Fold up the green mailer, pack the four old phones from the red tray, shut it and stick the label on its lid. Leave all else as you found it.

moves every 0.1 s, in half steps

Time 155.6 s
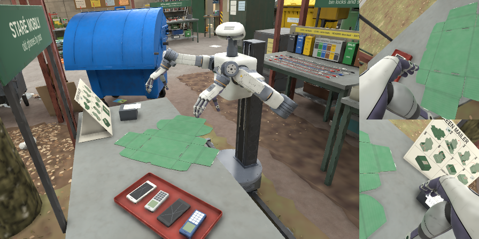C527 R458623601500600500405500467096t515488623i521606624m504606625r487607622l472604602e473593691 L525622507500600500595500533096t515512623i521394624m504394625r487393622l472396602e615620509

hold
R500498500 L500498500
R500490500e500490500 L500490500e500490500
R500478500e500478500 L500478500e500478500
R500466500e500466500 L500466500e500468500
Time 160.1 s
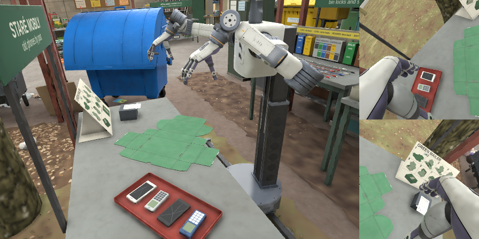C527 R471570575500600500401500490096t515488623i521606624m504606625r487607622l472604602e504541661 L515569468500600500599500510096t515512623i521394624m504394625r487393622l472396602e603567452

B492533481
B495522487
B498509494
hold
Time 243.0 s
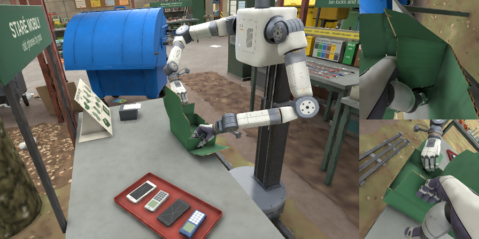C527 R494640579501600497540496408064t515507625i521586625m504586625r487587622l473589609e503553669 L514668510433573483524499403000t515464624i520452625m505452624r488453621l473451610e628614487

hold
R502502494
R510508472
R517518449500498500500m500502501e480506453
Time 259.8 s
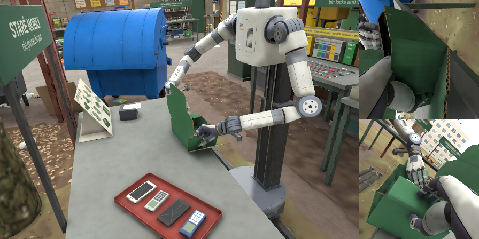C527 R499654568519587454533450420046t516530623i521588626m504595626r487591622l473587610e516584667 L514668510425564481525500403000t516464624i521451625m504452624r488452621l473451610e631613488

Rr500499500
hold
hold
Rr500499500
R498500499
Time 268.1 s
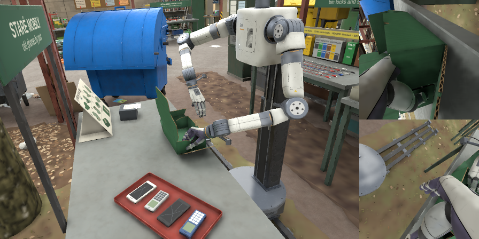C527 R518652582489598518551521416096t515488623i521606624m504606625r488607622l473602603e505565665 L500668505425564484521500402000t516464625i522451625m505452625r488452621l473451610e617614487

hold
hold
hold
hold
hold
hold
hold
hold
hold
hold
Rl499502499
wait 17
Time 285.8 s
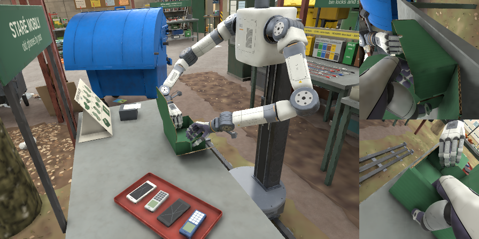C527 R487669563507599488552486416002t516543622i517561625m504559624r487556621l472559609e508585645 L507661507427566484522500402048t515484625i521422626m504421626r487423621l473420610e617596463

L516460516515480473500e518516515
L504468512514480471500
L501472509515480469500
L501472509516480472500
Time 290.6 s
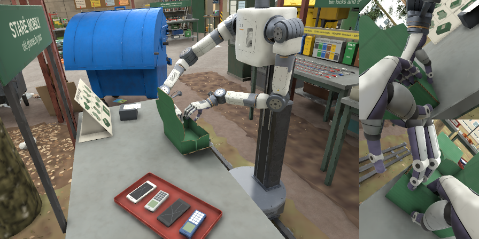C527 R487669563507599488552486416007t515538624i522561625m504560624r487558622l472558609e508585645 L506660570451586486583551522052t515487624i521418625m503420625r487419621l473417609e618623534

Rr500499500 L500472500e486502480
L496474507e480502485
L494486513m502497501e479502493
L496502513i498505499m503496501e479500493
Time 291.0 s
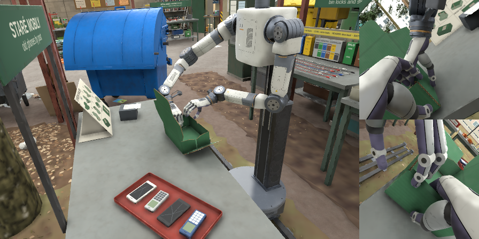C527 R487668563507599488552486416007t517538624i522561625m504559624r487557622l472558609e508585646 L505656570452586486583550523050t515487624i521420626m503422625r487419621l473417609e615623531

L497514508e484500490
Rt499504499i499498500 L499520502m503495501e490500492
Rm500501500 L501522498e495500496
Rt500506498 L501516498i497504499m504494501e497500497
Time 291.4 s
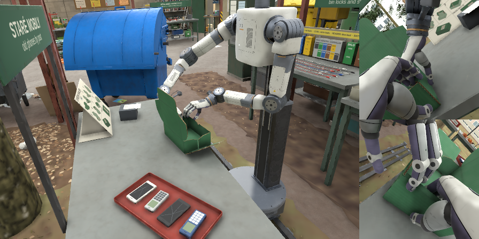C527 R487669563507599488552486416009t515535625i521559625m504559624r487557622l472558609e508585645 L505659572451586486583551523050t515487624i522420625m503422625r487419621l473417609e612623530

Rt501507498 L500508500m504494501
Lm504494501
hold
Li497506500m504494501
hold
Lm505494501
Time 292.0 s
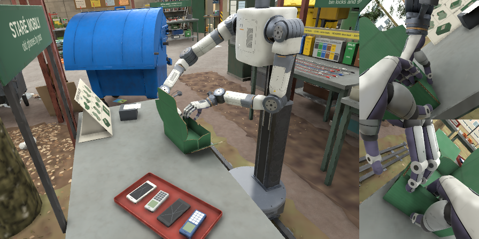C527 R487668563507599488552486416010t515535625i521559625m504560624r487557622l472558609e508585645 L505660572451586486583551523052t515487624i522419625m503420625r487419621l473417609e612623529

Lm505494501
Rt502512496i500498499m500499500 L498504499i496507499
Rt504523491i500493498m500496499 L498494499
Rt506533483i500487495m500493497r501497499 L498484499i496508499
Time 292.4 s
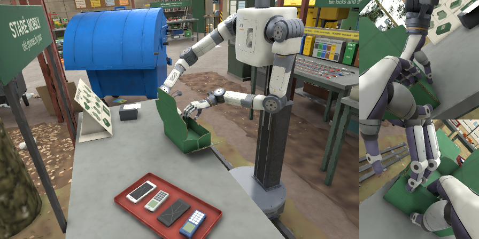C527 R487669563507599488552486416007t515537624i521559625m504559624r487557622l472558609e508585645 L505659572451586485583551523052t515487624i522419625m503421625r487419621l473417609e613623529

Rt506534482i499485494m500493497 L497474501m505493501
Ri499484493r501496499 L499470502
Rt504530484m501493497 L499468504m506493501
Ri500483493 L498466506
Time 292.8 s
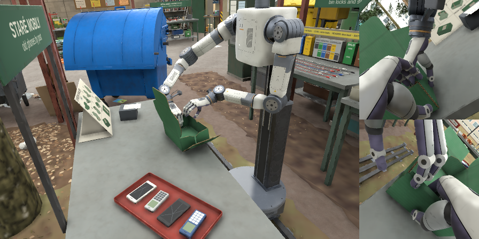C527 R487668563507599488552486416003t517541623i520560625m504558624r488557622l472558609e508584646 L505655571452587486583550523051t515487624i521421625m504419626r487419621l473417609e613623530

R500506500500502500500 L498476506
R500502500500506500500 Li501497501m498502500
R500500500500508500500 Li503494501m496505499
R500498500500508500500 Lm496505499
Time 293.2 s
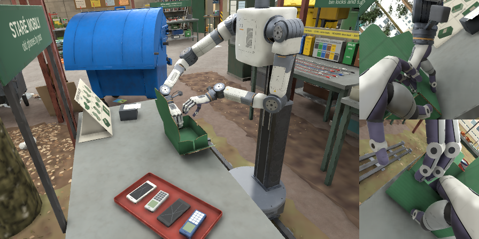C527 R487668563507599488550486415003t518542623i522560625m505559624r488557622l472558609e509585647 L505652572451586486583551523052t515487624i519424625m507415626r487419621l473417609e613623530

R500500500500508500500 Li502497500
R500502500500508500500t502528485i498481493
Lm499501500
R499500502
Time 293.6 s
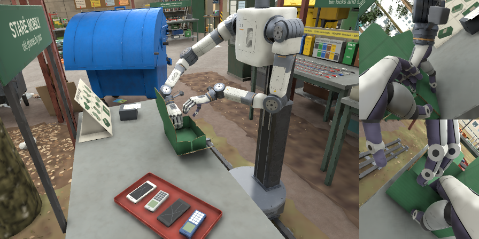C527 R487668563506599487545486412003t517542623i520560625m505559624r488557622l472558609e509585648 L505652572451586486583551522052t515487624i521420625m504419625r487419621l473417609e613623530

hold
hold
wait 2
R502498501 L502498501
R501498503
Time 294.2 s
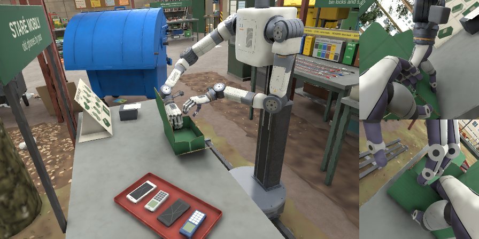C527 R487668563506599487545486412003t517542623i519560626m505559624r488556622l472558609e509585648 L505652572451586486583551522052t515487624i521420625m504420625r487419621l473417609e613623530

hold
hold
hold
L505504491500508500500
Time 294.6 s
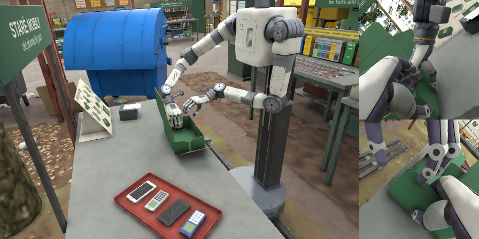C527 R487668563506599487545486412003t517542623i519561626m505559624r488556622l472558609e509585649 L505652572451586486583551522052t515487624i521420625m504420625r487419621l473417609e613623530

L511506485501518498500
Rt501528485i501480491m500493497r500497499 L513508481501522498500
L513510481503520499500
L508514488502514501500
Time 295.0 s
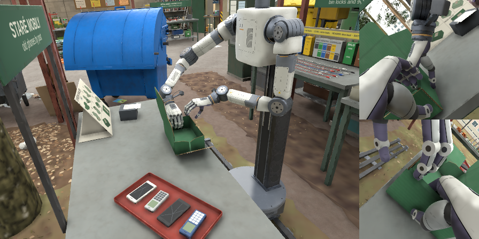C527 R487668563506599487545486412003t518541623i524560625m504558624r488556622l472558609e509585649 L508654568451587494586550510052t515487624i521420625m504420625r487419621l473417609e616623520

L501518496500506500500
Ri496481492m500494498 L499520502
L499522502
L500524500
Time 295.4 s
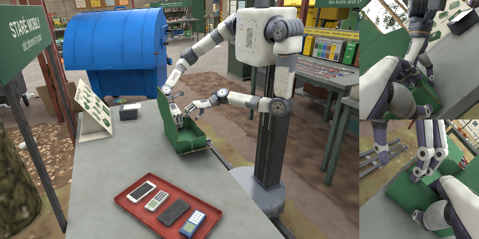C527 R487669564506599487545486412003t516541623i520560625m504559624r488557622l472558609e509585649 L508657569450586495586551509052t515487624i521420625m504419624r487419621l473417609e616623519

R501494496501502498500 L501526498
hold
Lm501501501
L499506502
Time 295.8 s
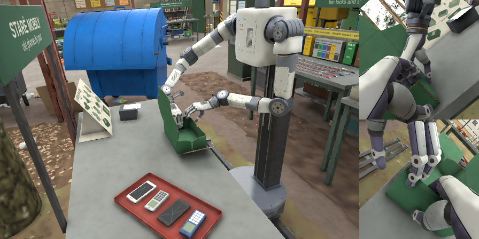C527 R487669563506599488544486412003t516541623i520560625m504559624r488557622l472558609e509585648 L508659568450586494586550509053t515487624i522418625m503420625r487419621l473417609e617623519

Li498502500m502500501
hold
Li498503500m503500501
hold
hold
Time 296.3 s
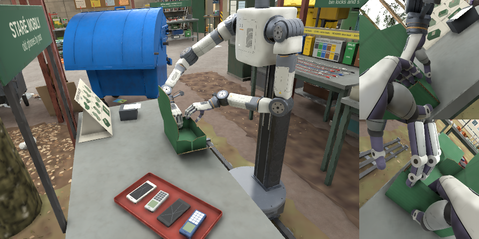C527 R487669563506599488545486412003t516541623i520560625m504559624r488557622l472558609e509585648 L508659568450586494586550509052t515487624i522418626m503420626r487419621l473417609e617623519

L499490502i498504500m503500500e494500494
L499474502
R500498500500500500500 L499464502m504500500
L501462504500504500500
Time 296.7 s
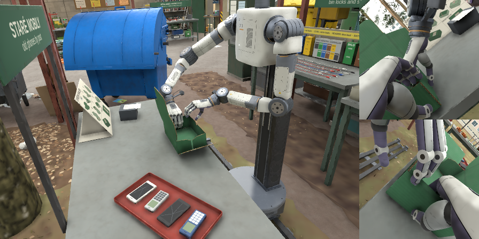C527 R488668563506599487545486412003t516541623i520560625m504559624r488557622l472558609e509585649 L508654568451587495586550509051t515487624i521420626m505421626r487419621l473417609e616623518

L504472501500514500500i498504499
L504488495501526498500i500499499m500499499
L503494491499534497500i501498500m498499499
L501496492499536497500
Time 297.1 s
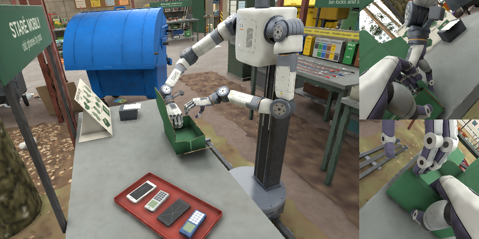C527 R488668563506599487545486412003t516542623i520560625m504559625r488557622l472558609e509585649 L508652568452587503587548492051t515487624i520421625m505420625r487419621l473417609e614622508

Rt500528485i500480492r500496498 L500496494501536496500m498500500
R499500502 L500496494501532496500
L502498494501520498500
hold
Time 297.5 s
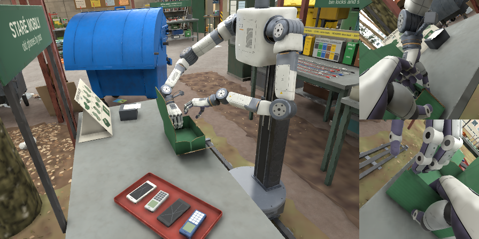C527 R487668563506599488545486412003t516542623i521560625m504559625r487557622l472558609e509585649 L508651567455588512585547476052t515487624i521420625m504420625r487419621l473417609e609618495

hold
L499498502
hold
hold
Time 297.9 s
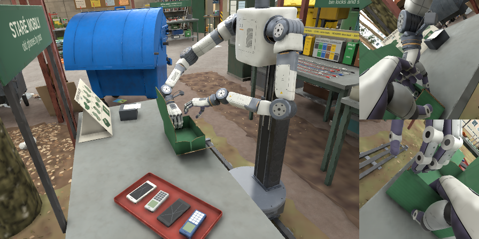C527 R487668563506599488545486412003t516542623i521560625m504559625r487557622l472558609e509585649 L509651567455588513585547476052t515487624i521420625m504420625r487419621l473417609e609617495

L501514498
L501526496e500500500
L501528498e502500501
L500522500e503502505
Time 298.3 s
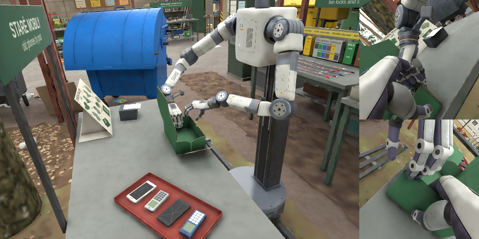C527 R487668563506599488545486412003t516542623i521560625m504559625r487557622l472558609e509585649 L509655567454588513585547476052t515487624i521420625m504420625r487419621l473417609e609618495

L500514500e503502505
Le502500501
L501506498499500497500
Lm500500501
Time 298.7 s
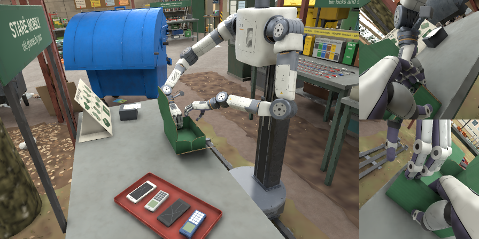C527 R487669563506599488545486412003t516541623i521560626m504559625r487556622l472558609e509585648 L509656567454588513585547476052t515487624i521420625m504419624r487419621l473417609e610618496

hold
Rt499525488i499482492m500495498r501497499
Rt498518492i500486494m500497499r501498500 L499512497
Rt497513495i500488496m500498500r500499500 L501518498m500500502
Rt497510496i500490497 L501522496
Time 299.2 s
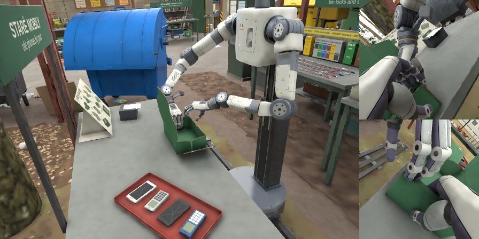C527 R487669563506599488544486412004t515540623i521560625m504559625r487557623l472558609e509585648 L509656567454588513584548476052t515487624i521420625m504418625r487419621l473417609e610618496

Rt497508497i500493498m501499500r500499500 L501526496m500502502
Rt498507497i500494498m501500499
Ri500496498 L499524497m500504502
Rt500506498m500501500r500501500 Lm500506502
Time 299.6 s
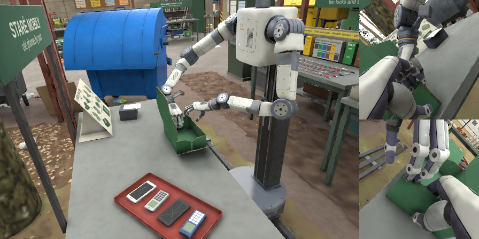C527 R488668563506599488544486412006t513538624i521560625m505559625r487557623l472558609e509585648 L509657567452587513583550476053t515487624i521420625m504416625r487419621l473417609e611618497

Ri500497499
Rt501505499i500496499r500498499 Lm500507501
Lm500507501
Rt502505499m500499500r500497499l500499500 Lm500508501
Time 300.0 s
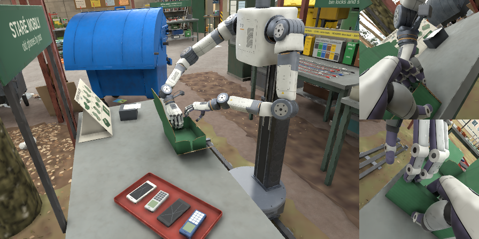C527 R488668563506599487545486412007t513538624i521560625m504560625r487556622l472558609e509585649 L509657567452587513583550476053t515487624i521420625m504417625r487419621l473417609e611618497

hold
Lm500508501
Lm500509501
hold
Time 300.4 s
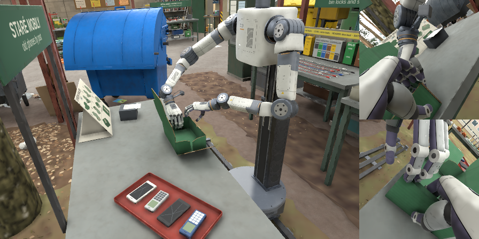C527 R488668563506599487545486412007t514538624i521560625m504559625r487556622l472557609e509585648 L509657567452587513583550476053t515487624i521420625m504417625r487419621l473417609e611618497

hold
Rt502506498i499496499 Lm501509500
Lm501510500
hold
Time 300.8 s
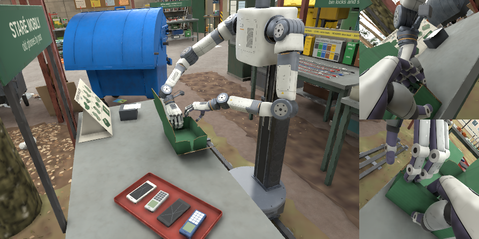C527 R488668563506599488545486412006t514538624i521560626m504559625r487556622l472557609e509585648 L509656567452587513583550476052t515487624i521420625m504418625r487419621l473417609e611618497

Rt503511496i500494498m500498499 L500512494499500491500t500506500i500493500m501503501r500494500l500496501
Rt504522491i500488496m500495498 L503480480498502487500m501502501
Rt506532483i499482492m500492496r501496498 L507450460494504481500m500502500
Rt506532483i499481492 L515440431492506474500m499498499l500498499
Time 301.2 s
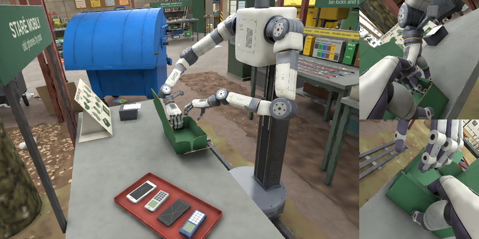C527 R487668563506599487545486412003t515541623i521560625m504558625r487556622l472557609e509585649 L510650561460591511587541473060t515492624i521413625m505420626r487413621l473413610e608615489

Rt505532483r501495498 L524452409490510467500t500501500m499494499
Ri499481492 L524456398489512465500
L519456399486516466500l500499500
Ri498480492 L506460407487522468500
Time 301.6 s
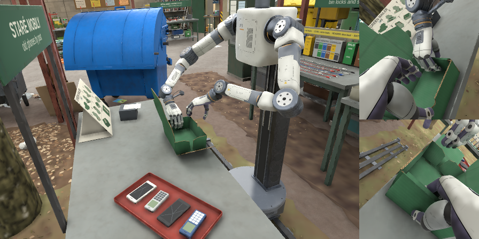C527 R488668563506599488545486412003t516541623i522560625m504558624r487556622l472557609e509585649 L516641540484599505591517461064t515493624i521413625m504414625r487413621l472411609e600598467

L496466412488528473500m500499500
L494472411489532477500
L494478405489534482500t500495500i500508500m500505500r500505500l500505500
L499488396494534487500i500510500
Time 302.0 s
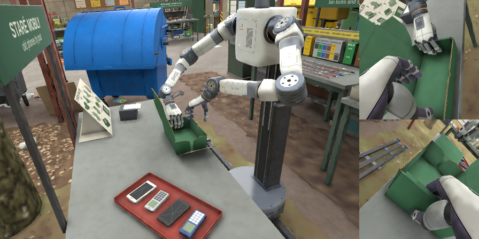C527 R487668563506599487544486412003t517541623i525560626m504558624r487556622l472557609e509585649 L515637523499600500582501443062t515492624i521415625m504414625r487414621l472412609e596578453

Rt504532483i495479491r500496499 L505498390498536493500t500495500i500505500m500505500r500505500l500505500
L512508388503536499500t500496500i500504500m500505500r500505500l500505500
L514514389504534501500t500496500m500505500r500505500
L515518387503534503500t500496500l500503500
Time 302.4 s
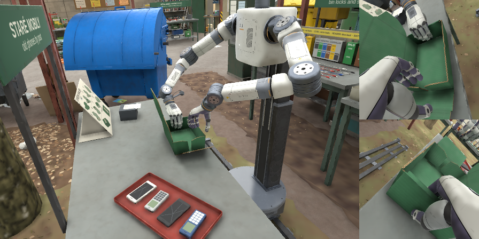C527 R488668563506599487545486412003t516541623i517560625m504558624r487555622l472557609e509585649 L518638496500600500563500422048t515486624i521423625m504422626r487422621l472420609e603568447

Ri502480492 L516518391505536504500t500496500i500503500
L517516392509534505500t500499500i500501500
L523514389513530506500t500499500
L528514387516526508500i500499500e506506502
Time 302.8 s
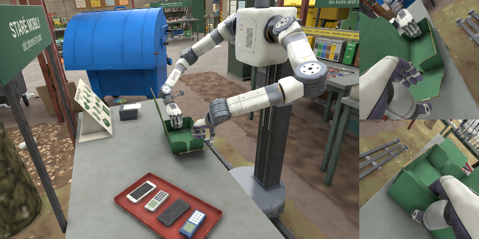C527 R487668563506599487545486412002t517542623i518560626m504558624r487555622l472557609e509585649 L522641473497600508544508410044t515483624i521424625m504423625r487423621l472421609e607568446

L529522394520522509500e494514506
Rt503530483i502479491m501493498r501498499 L524544411520518511500e476530515
L518570434515514507500
L505590474508508503500
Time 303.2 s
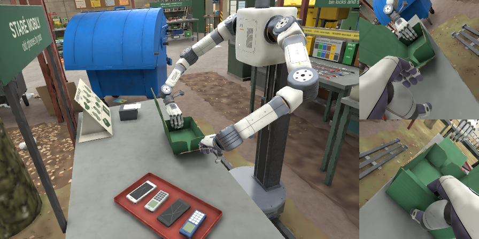C527 R488668563506599487545486412003t519542623i524560626m505558625r488555622l472557609e509585649 L527652457492597522532523408045t515483624i521424625m504423625r487423621l472421609e603574449

Rt500530483i497478490m500494497r500497499 L494586511500502500500t500508500i500492500m500492500r500492500l500492500
L486538542489500496500t500510500i500490500m500490500r500490500l500490500
L482482553479500493500
L485446550473500493500
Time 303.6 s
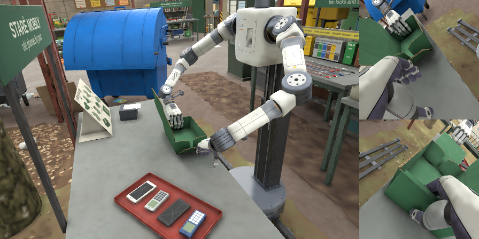C527 R487668563506599487544486411003t519541623i525560626m505558625r487556622l472557609e509585649 L524657465496599513532514406063t515492624i521414626m504414625r487413622l472410609e600578452

L488436540473500493500e518446470
L485442544e504458480
L482452553
L480460559501500498500
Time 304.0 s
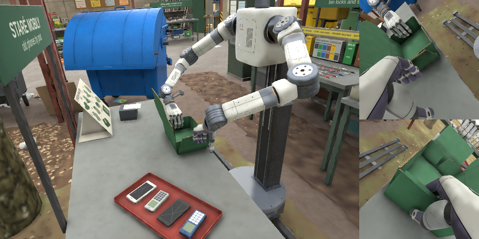C527 R487668563506599487544486412003t519541623i525560626m505558625r487556622l472557609e509585649 L521645474498600503533503405064t515493624i521414625m504414625r487413621l472411609e602569448

L479466563
Rt499531483i495478490 L478472566500500500500
L477480568
Rt498531483i493477489m500495498 L477490568
